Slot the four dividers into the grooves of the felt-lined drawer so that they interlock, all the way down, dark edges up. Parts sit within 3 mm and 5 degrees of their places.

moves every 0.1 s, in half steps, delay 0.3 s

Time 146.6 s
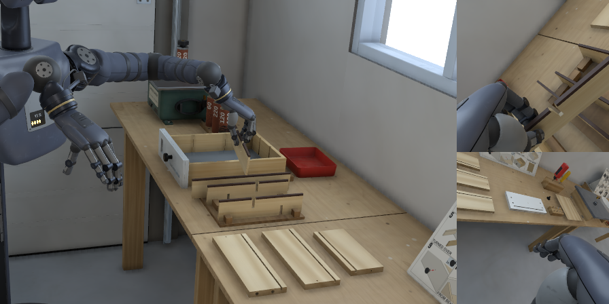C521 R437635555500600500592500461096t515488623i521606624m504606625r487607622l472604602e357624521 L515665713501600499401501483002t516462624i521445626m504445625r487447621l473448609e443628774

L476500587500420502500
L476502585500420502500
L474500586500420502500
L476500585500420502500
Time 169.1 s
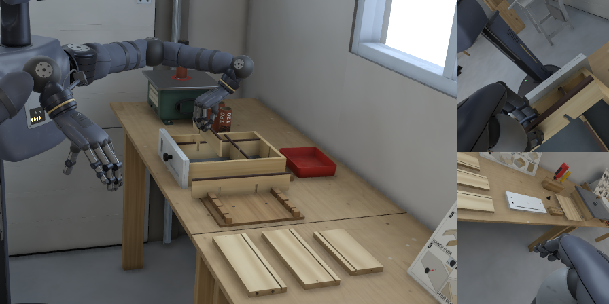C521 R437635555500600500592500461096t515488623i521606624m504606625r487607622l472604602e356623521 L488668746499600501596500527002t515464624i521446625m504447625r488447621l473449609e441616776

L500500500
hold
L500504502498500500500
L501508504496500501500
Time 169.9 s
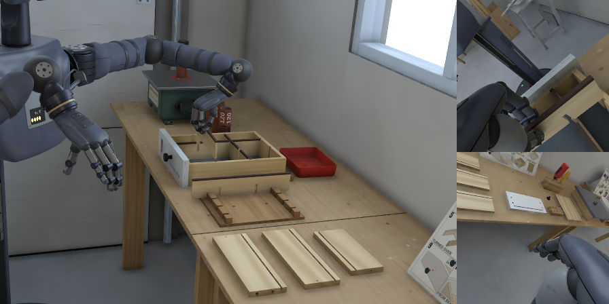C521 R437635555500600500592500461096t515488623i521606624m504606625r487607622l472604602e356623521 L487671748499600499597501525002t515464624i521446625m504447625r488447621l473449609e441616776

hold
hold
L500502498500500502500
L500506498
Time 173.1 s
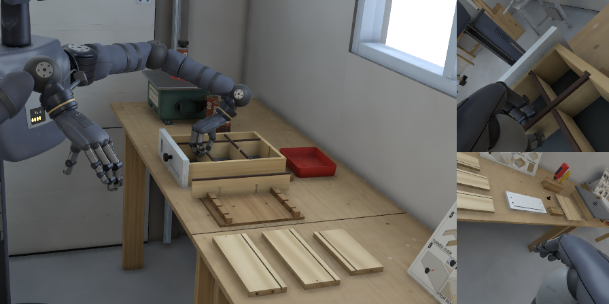C521 R437635555500600500592500461096t515488623i521606624m504606625r487607622l472604602e356623521 L487691748496600492596506526012t515468624i522441625m502441625r488442621l472444609e444620774

L500492500i500499500
L500480500l501499500
L500456500
L500434498502498500500
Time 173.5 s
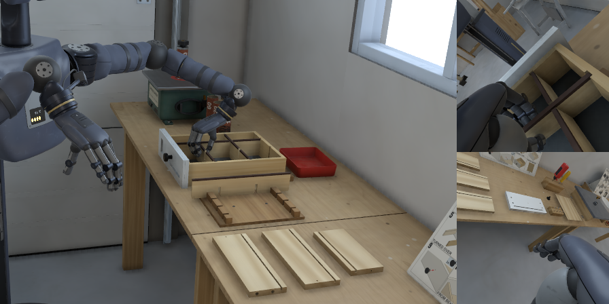C521 R437635555500600500592500461096t515488623i521606624m504606625r487607622l472604602e356623521 L487690748496600492596506526017t515470624i521438625m504438625r488437622l472435609e444620775

L506434487502488500500
L513448471500476500500
L527472447502456500500
L541492422504436501500
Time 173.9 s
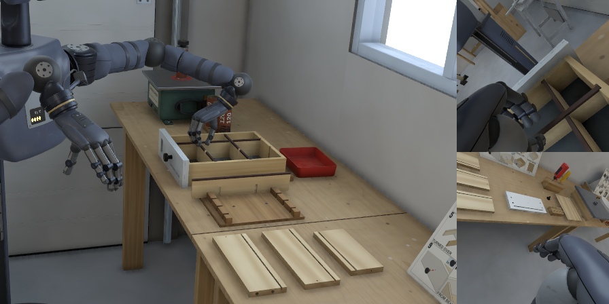C521 R437635555500600500592500461096t515488623i521606624m504606625r487607622l472604602e356623521 L488678747497600493595505530018t515470624i521437625m504438625r488437622l472435609e442618776

Re500500498 L547500409504424501500e516494489
L549500404502420500500e511492492
L549498404502420500500
L547500405502420500500
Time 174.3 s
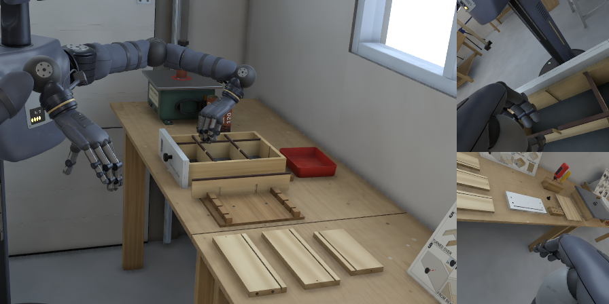C521 R437635555500600500592500461096t515488623i521606624m504606625r487607622l472604602e356623521 L496674731499600495574504567018t515470624i521437625m504438625r488437622l472435609e445617774

L549502404502420500500
L550504404502420502500
L549518408502422502500
Re500498500 L544532413502428502500e528494477
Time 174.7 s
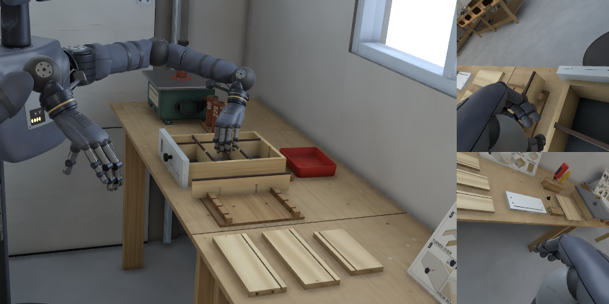C521 R437635555500600500592500461096t515488623i521606624m504606625r487607622l472604602e356623521 L506674711501600498522502597018t515470624i521437625m504438625r488437622l472435609e447617772

Re502508500 L530532438500448500500
L518520464500470498500
L507512485
L501506496500496498500
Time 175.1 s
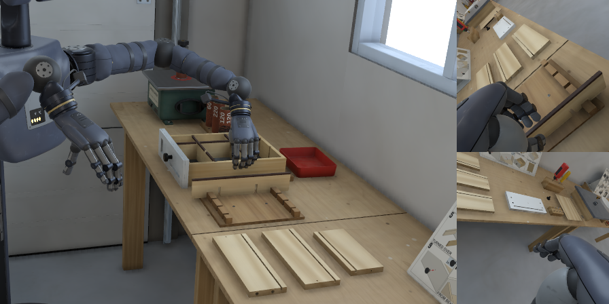C521 R437635555500600500592500461096t515488623i521606624m504606625r487607622l472604602e356623521 L515679694499600500475499597018t515470624i521437625m504438625r488437622l472435609e452616768

hold
hold
L500510500t500497500i500502500m500503500r500504500l500503500
L500522500t500495500i500503500m500504500r500506500l500505500
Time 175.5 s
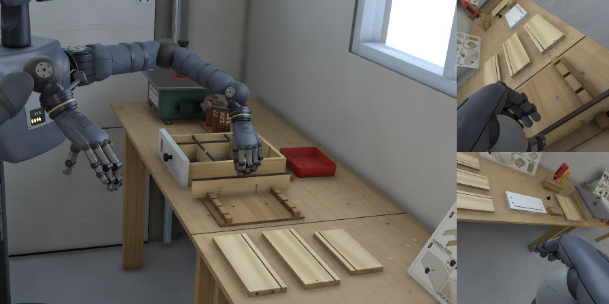C521 R437635555500600500592500461096t515488623i521606624m504606625r487607622l472604602e357624521 L516681691500600500466500594018t515470624i521437625m504438625r488437622l472435609e454616766

L500530500i500503500m500504500r500506500
L500532500t500496500i500503500m500504500r500506500l500505500
L500528500t500496500i500503500m500504500r500506500l500505500
L500522500t500496500i500504500m500504500r500505500l500505500
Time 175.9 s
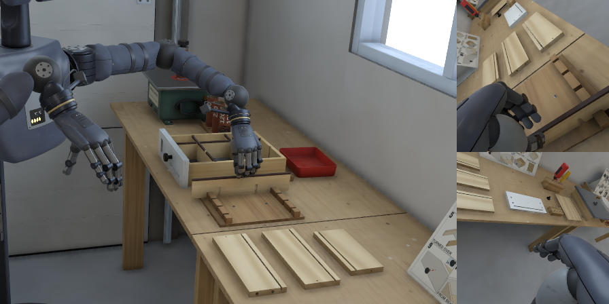C521 R437635555500600500592500461096t515488623i521606624m504606625r487607622l472604602e357624521 L516685691500600500466500594010t515466624i521440625m504441625r488442622l472439609e454617766

L500512502t500501500i500504500m500505500r500501499l500505500
Li500504500m500505500
L500502500i500504500m500499500
Li500504501
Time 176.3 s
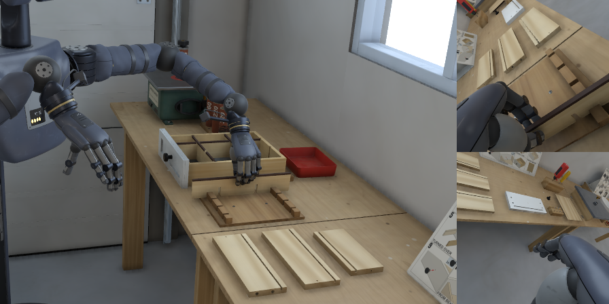C521 R437635555500600500592500461096t515488623i521606624m504606625r487607622l472604602e357624521 L516689691500600500466500594005t515464625i521443625m504445625r487446623l472445609e455619765

Lt501495499i500500499m500502499l500503500
Lt501491498i500502498m500504499
L500498500
L500492500
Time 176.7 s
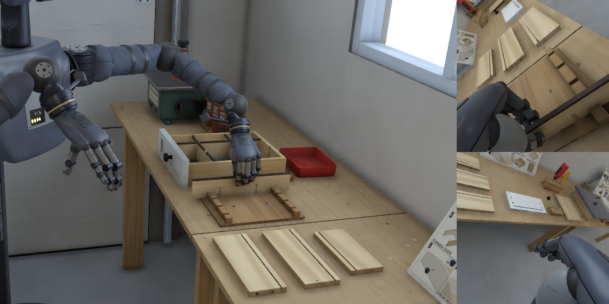C521 R437635555500600500592500461096t515488623i521606624m504606625r487607622l472604602e357624521 L516690691500600500466500594004t515466625i521447626m504446625r487446621l472448609e455619765

L500480500m501503499
L500454500
L500430500
L499416504
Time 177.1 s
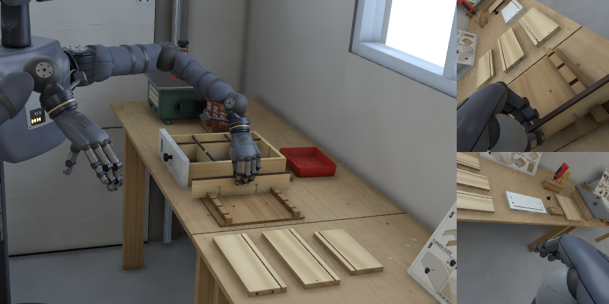C521 R437635555500600500592500461096t515488623i521606624m504606625r487607622l472604602e357624521 L516688691500600500467500594003t515465625i521447625m504447625r487446621l472449610e454618766

L496418513500502500500e486476511
L491436542
L484456572500504502500
L477478599500506502500
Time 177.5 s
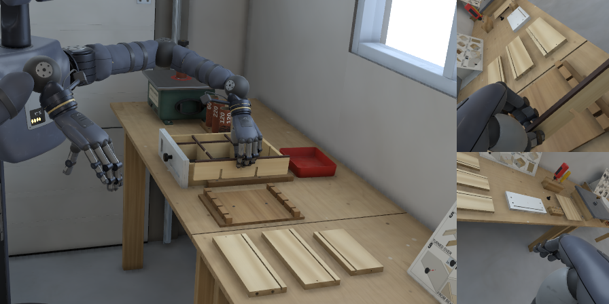C521 R437635554500600500592500461096t515488623i521606624m504606625r487607622l472604602e357624521 L516671692500600500467500594002t515464625i521446625m504447626r487446621l472450609e452614768

L473492616500506502500
L472498620500506502500
L474502618500506500500
L475512614500506500500
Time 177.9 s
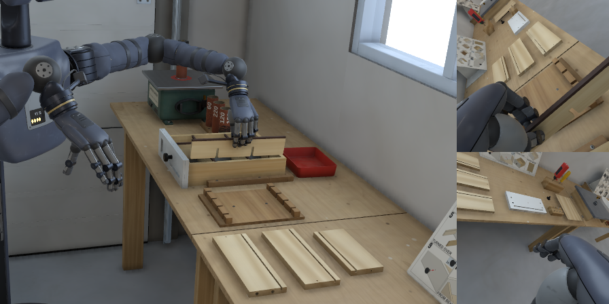C521 R437635555500600500592500461096t515488623i521606624m504606625r487607622l472604602e357624521 L511665713500600500470500595002t515464625i521446625m504447626r487446621l472450609e440615777

L475520604500506502500
L484520572500504502500
L493516540
L496508515
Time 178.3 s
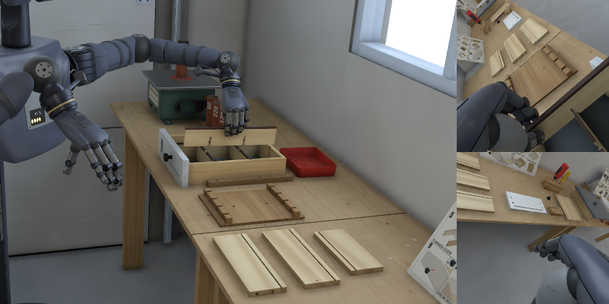C521 R437635555500600500592500461096t515488623i521606624m504606625r487607622l472604602e357624521 L506668737499600499474500597002t515464625i521446625m504447626r487446621l472450609e428618783

L498502502
L500500498502502500500
hold
hold
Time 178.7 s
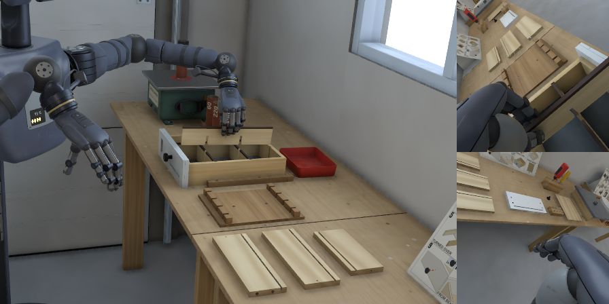C521 R437635554500600500592500461096t515488623i521606624m504606625r487607622l472604602e357624521 L505670743499600499475500597002t515464625i521446625m504447626r487446621l472450609e426618784

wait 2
L498504500500500498500t499493498m500504498
L498508500497500496500
L498510500497500492500
L498508500498502490500
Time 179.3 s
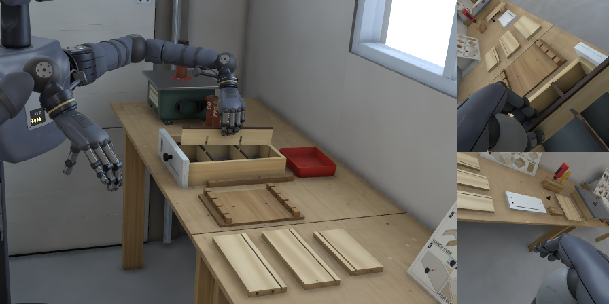C521 R437635555500600500592500461096t515488623i521606624m504606625r487607622l472604602e357624521 L505670743499600500476500597002t515464625i521446625m504447626r487446621l472450609e426618784

hold
hold
hold
hold
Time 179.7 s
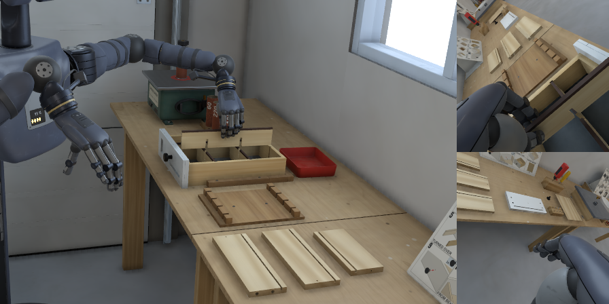C521 R437635555500600500592500461096t515488623i521606624m504606625r487607622l472604602e357624521 L505672743505600499477502597002t515464625i521446625m504448626r487446621l472450609e424618785

L498502500498500500500
L498508500
L500512500
L500512500
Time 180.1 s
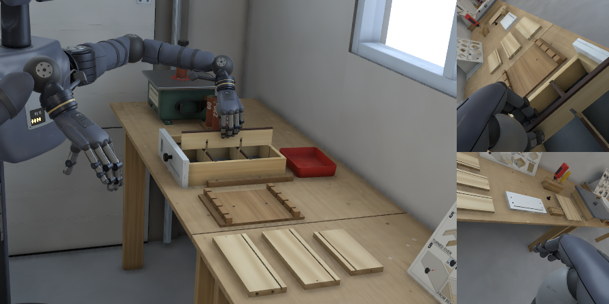C521 R437635555500600500592500461096t515488623i521606624m504606625r487607622l472604602e357624521 L505672743505600498477503597002t515464625i521446625m504448626r487446621l472450609e424618785

L500512500
L500512500
hold
hold
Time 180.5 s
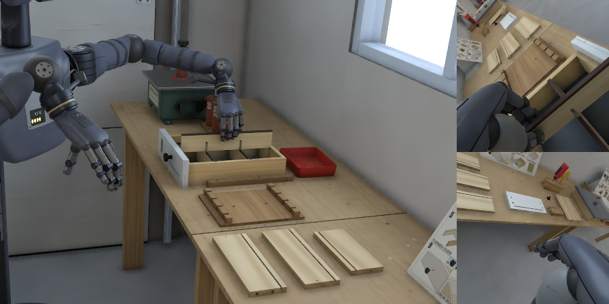C521 R437635555500600500592500461096t515488623i521606624m504606625r487607622l472604602e357624521 L504675743504600498477503597002t515464625i521446625m504448626r487446621l472450609e424618785

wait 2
L500502500t500489496i499505498m500506497r500501500
L500506500t501476490i499512495m501509495r501503499l500501500
L500512500500500498500t504463480i498519491m501513493r501504498l501502499
L498516500t505459476i498522489m501515491r501505498
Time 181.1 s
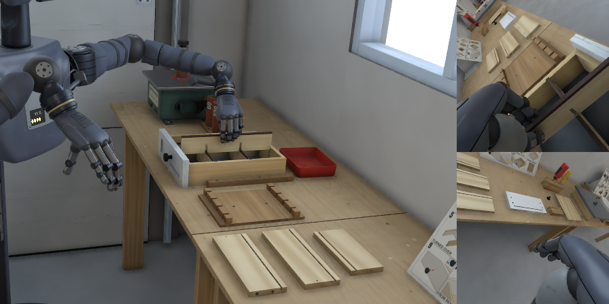C521 R437635555500600500592500461096t515488623i521606624m504606625r487607622l472604602e357624521 L504676743504600498477503597002t515464624i521446625m504448625r487447621l472450609e424618785

L498526500r500503499
L500532500
L500536500r500503499
L500538500m501515491r501504498
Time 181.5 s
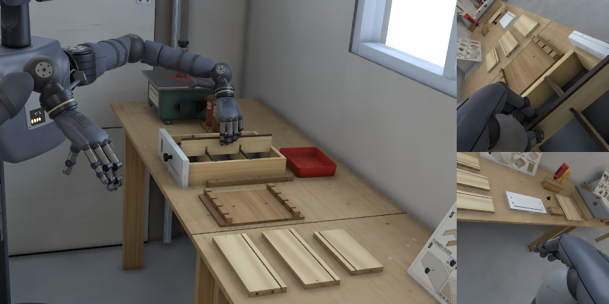C521 R437635555500600500592500461096t515488623i521606624m504606625r487607622l472604602e357624521 L504680743505600498477504597000t515462624i521447625m504448625r488449621l473450609e424618785

L498540500
L500534500
L500528500500498500500
L500520500t503469485i498517492m502511494r500502499
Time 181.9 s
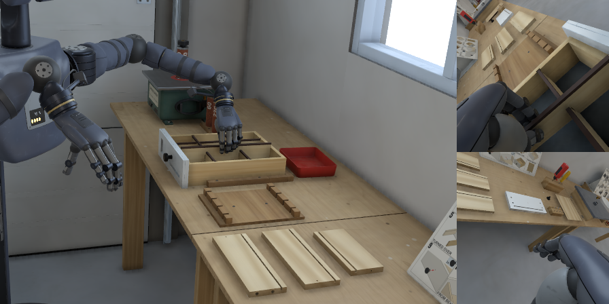C521 R437635555500600500592500461096t515488623i521606624m504606625r487607622l472604602e357624521 L504687743505600498477504597000t515462624i521447625m503448625r488449621l472450609e426618784

Lt501489496i499506498m501504498r500501500l500501500
Lt500501500i498499500m499499500r500499500l500499500
Lt499501500i497498500m498498500r500497500l499498500
Lt500502500i500496500m499496500r500496500l500497500
